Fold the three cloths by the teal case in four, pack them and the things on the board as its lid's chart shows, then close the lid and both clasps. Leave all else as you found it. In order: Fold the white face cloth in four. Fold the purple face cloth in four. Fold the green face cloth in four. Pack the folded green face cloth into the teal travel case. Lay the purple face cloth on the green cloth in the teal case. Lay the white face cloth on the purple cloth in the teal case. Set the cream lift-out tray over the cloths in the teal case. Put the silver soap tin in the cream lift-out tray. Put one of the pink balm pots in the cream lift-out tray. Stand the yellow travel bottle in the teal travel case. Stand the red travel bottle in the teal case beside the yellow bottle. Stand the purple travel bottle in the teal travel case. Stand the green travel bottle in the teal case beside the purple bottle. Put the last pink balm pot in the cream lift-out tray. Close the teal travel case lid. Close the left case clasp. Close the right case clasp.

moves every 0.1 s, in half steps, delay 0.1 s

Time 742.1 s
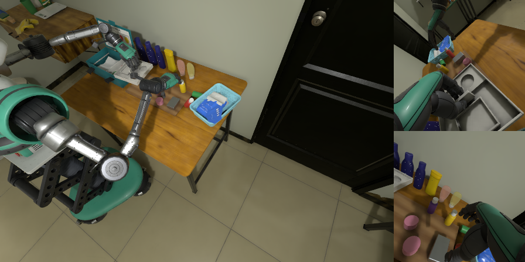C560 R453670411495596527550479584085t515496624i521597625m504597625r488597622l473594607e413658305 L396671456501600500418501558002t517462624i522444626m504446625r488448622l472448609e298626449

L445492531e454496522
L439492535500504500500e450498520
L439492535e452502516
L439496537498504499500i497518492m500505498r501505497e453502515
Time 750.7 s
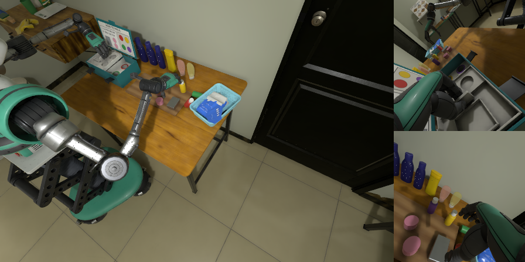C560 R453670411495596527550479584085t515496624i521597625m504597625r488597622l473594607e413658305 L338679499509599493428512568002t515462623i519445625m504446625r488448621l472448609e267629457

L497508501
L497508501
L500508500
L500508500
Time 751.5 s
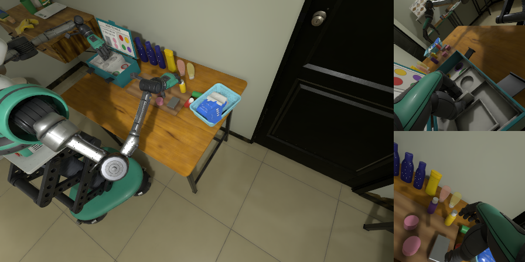C560 R453670411495596527550479584085t515496624i521597625m504597625r488597622l473594607e413658305 L337683499509599493428511568002t515462623i519445625m504446625r488448621l472448609e268631456

L500508500
L500508500t503475489i501518492m501505497r500502499
L500508500
L500510500
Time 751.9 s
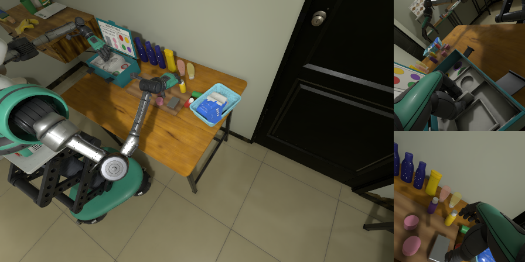C560 R453670411495596527550479584085t515496624i521597625m504597625r488597622l473594607e413658305 L337685499509599493428511568002t515462624i520445625m504446625r488448621l472448609e268632456

L498498499
hold
hold
hold
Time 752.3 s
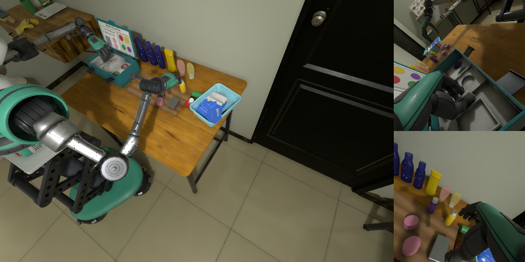C560 R453670411495596527550479584085t515496624i521597625m504597625r488597622l473594607e413658304 L337685499509599494428511568002t517463624i525445625m505447625r488448621l472448609e269632456

hold
hold
L498498499500500500500
Li495519491
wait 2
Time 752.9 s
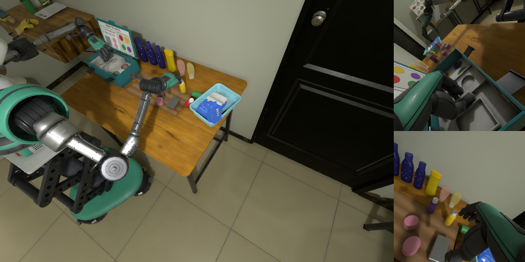C560 R453670411495596527550479584085t515496624i521597625m504597625r488597622l473594607e413658305 L337685499509599494427511568002t516463624i519445625m505446625r488448621l472448609e268632456

Li504516493
hold
L500500500t501487496i501509497m500503499r500501500
Lt498500500i495501499m499500500r499500500
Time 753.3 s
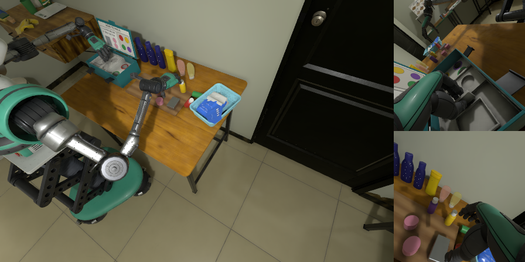C560 R453670411495596527550479584085t515496624i521597625m504597625r488597622l473594607e413658305 L337685499509599494428511568002t517463624i523445625m505446625r488448621l472448609e268632456

L499502497t498501500i495500500m500499500r500499500l500499500
Lt499501500i498499500m500498500r500498500l500498500
Lt500501500i499498500m501498500r501497500l500497500
Lt500502499i499497499m500497499r500497500l500496500
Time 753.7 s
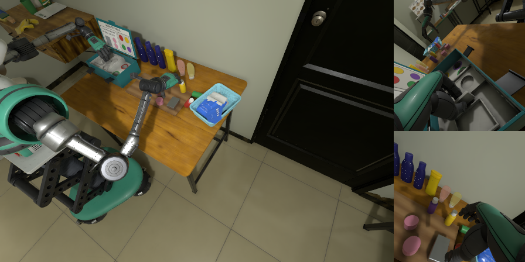C560 R453670411495596527550479584085t515496624i521597625m504597625r488597622l473594607e413658305 L337685499509599494428511568006t515465624i517443626m504444625r487446621l472447609e268632456

Lt500508500i500493500m500492500r500491500l500490500
Lt500507500i501493500m500492500r500491500
Lt500504501i503494501m500494501r500492501l499490500
Ll500493500
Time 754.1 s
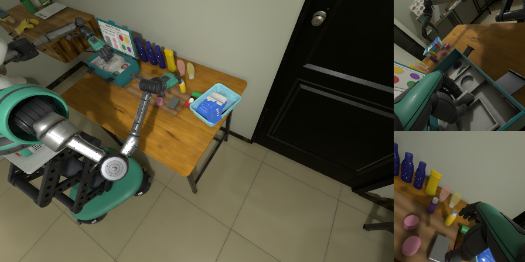C560 R453670411495596527550479584085t515496624i521597625m504597625r488597622l473594607e413658305 L337685499509599494428511568020t515472624i517436625m504436625r487437621l472438609e268632456

Li503499500
Lr500499500
hold
L500500500
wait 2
L500500500
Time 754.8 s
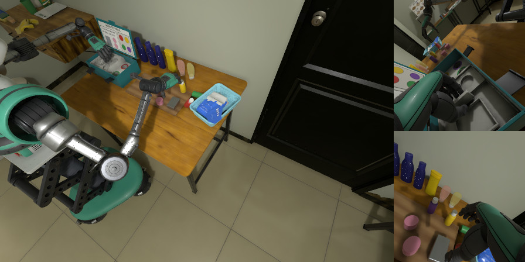C560 R453670411495596527550479584085t515496624i521597625m504597625r488597622l473594607e413658305 L337686499509599494428511568021t515471625i521435625m504435625r487434622l472432609e268632456

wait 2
L500484500
L499466502
L498448504
L495438502500498500500
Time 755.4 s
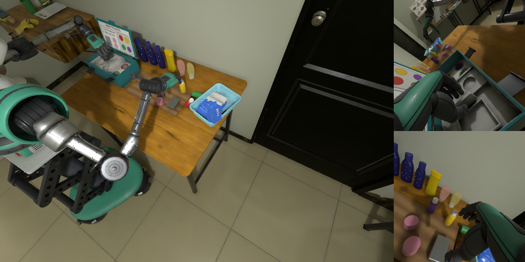C560 R453670411495596527550479584085t515496624i521597625m504597625r488597622l473594607e413658305 L337681499509599494428511568021t515471625i521435625m504435625r487434622l472432609e268631456

L483436504501492503500
L470440505502486505500
L453446508503482508500
L441452510503482508500e435476499
